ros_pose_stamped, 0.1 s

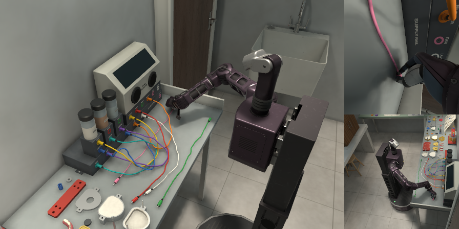R 584 -285 12, 7 -65 -76, 100 10 0, 1, tips 13 30 104, 13 50 106, 6 37 56, -9 34 51, -18 33 46. Base. Camera -119 849 1012, 42 -66 -62, -84 -54 0
pose: {position: {x: 0.5836, y: -0.2848, z: 0.0115}, orientation: {x: 0.630, y: 0.694, z: -0.233, w: 0.259}}
gripper: {position: 0.0007}
thumb: {thumb_x: 0.0127, thumb_y: 0.0299, thumb_z: 0.1041}
index: {index_x: 0.0130, index_y: 0.0498, index_z: 0.1061}
middle: {middle_x: 0.0056, middle_y: 0.0366, middle_z: 0.0564}
ring: {ring_x: -0.0085, ring_y: 0.0342, ring_z: 0.0511}
little: {little_x: -0.0177, little_y: 0.0333, little_z: 0.0461}
base: {forward: 0.0000, left: 0.0000, turn_left: 0.000}

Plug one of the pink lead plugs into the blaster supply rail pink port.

pose: {position: {x: 0.5816, y: -0.2827, z: 0.0127}, orientation: {x: 0.630, y: 0.695, z: -0.235, w: 0.256}}
gripper: {position: 0.0003}
thumb: {thumb_x: 0.0164, thumb_y: 0.0580, thumb_z: 0.0899}
index: {index_x: 0.0200, index_y: 0.0188, index_z: 0.0891}
middle: {middle_x: 0.0056, middle_y: 0.0365, middle_z: 0.0547}
ring: {ring_x: -0.0086, ring_y: 0.0342, ring_z: 0.0493}
little: {little_x: -0.0175, little_y: 0.0332, little_z: 0.0450}
